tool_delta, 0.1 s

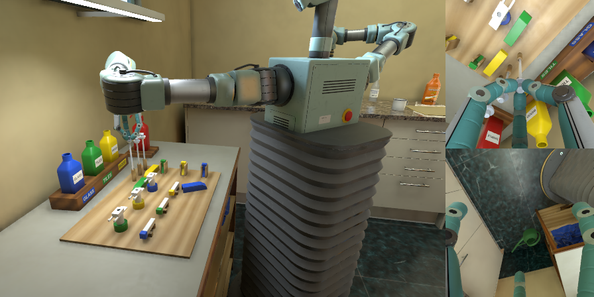R 492 182 1309, 0 100 0, -86 0 -51, 142, tips 0 -82 147, 71 41 147, -71 41 147. L -330 302 890, 0 100 1, -49 1 -87, 7, tips 0 12 146, 10 -6 147, -10 -6 146. Base. Camera 494, 1 36 93, 100 -2 0

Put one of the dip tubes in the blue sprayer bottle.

R500500500 L500503454499498502493t500490495i484509490m513507493 B500500500
